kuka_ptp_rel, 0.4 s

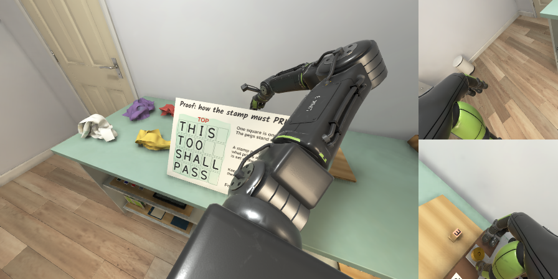R joints 31 123 -73 80 105 -28 41, 194 -799 79, 7 -1 -100, 34 -94 3, 32, tips 15 24 124, 24 70 125, 6 71 125, -10 40 66, -21 39 59. L joints 90 52 -56 100 69 -97 40, 524 267 234, 0 0 -100, -100 0 0, 96, tips 15 12 123, 21 -106 124, 4 -106 125, -13 -107 122, -28 -104 102. Torso joints 315. Base. Head -60 40. Camera 62 -75 473, 38 -66 -65, -87 -50 0

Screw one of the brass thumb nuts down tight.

R: PTP_REL {A1 5.47, A2 -3.24, A3 -0.98, A4 -3.67, A5 3.11, A6 -3.76, A7 -14.13}
R: GRIP(31.5)
